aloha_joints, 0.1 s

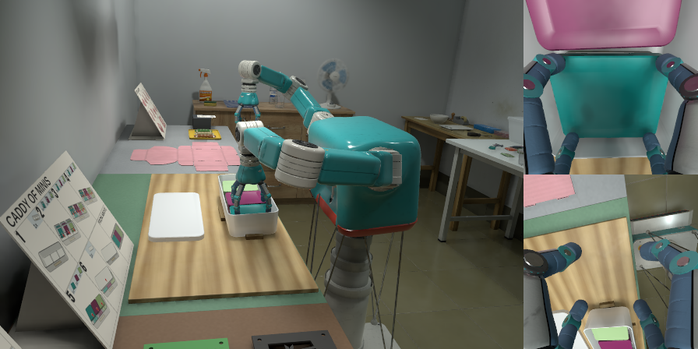R joints 106 104 -70 118 121 -103 -83, 341 -395 1004, 1 4 -100, -57 82 3, 75, tips 0 -44 123, 44 0 123, 0 44 123, -44 0 123. L joints 96 55 -71 116 -75 89 -54, 393 142 867, -6 -3 -100, -71 -70 6, 107, tips 0 61 123, 61 0 123, 0 -60 123, -61 0 124. Torso joints 284. Base. Camera 569 1295 1323, -17 -94 -30, -99 16 5
[1.679, 0.967, -1.242, 2.024, -1.311, 1.551, -0.945, 0.85, 0.000, 0.061, 0.123, 0.061, 0.000, 0.123, 0.000, -0.060, 0.123, -0.061, 0.000, 0.124, 1.854, 1.824, -1.227, 2.057, 2.117, -1.800, -1.455, 0.59, 0.000, -0.044, 0.123, 0.044, 0.000, 0.123, 0.000, 0.044, 0.123, -0.044, 0.000, 0.123, 0.284, 0.000, 0.000, 0.000]

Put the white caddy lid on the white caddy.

[1.690, 0.974, -1.230, 2.019, -1.293, 1.563, -0.950, 0.86, 0.000, 0.061, 0.123, 0.061, 0.000, 0.123, 0.000, -0.061, 0.123, -0.060, 0.000, 0.123, 1.870, 1.726, -1.213, 2.075, 2.156, -1.756, -0.973, 0.60, 0.000, -0.045, 0.123, 0.044, 0.000, 0.123, 0.000, 0.044, 0.123, -0.045, 0.000, 0.123, 0.284, 0.000, 0.000, 0.000]
